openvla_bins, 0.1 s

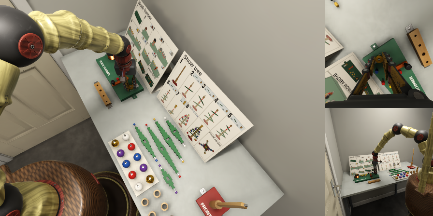R -168 -117 978, -1 46 89, -100 1 -1, 24. Base. Camera 877, 1 -46 -89

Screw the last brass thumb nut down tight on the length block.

128 128 128 128 149 169 0 128 128 128
